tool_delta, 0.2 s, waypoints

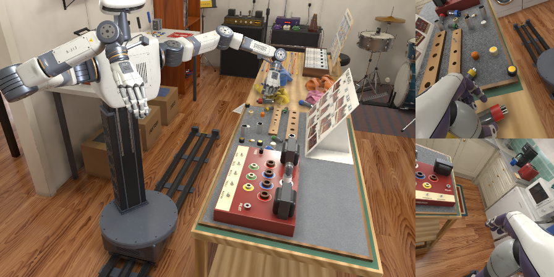R -216 451 949, 0 100 0, 58 0 -82, 96, tips 15 -12 123, 21 106 124, 4 106 125, -13 107 122, -28 104 102. L 319 735 1703, -28 95 14, 4 -14 99, 25, tips 16 -19 124, 15 -74 126, 7 -44 74, -10 -40 66, -21 -40 59. Base. Camera 788, 1 51 86, 100 -2 0

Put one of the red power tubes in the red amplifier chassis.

R500500500 L499500501500499500501t500500500i500500500m500500500r500500500l500500500 B500500500
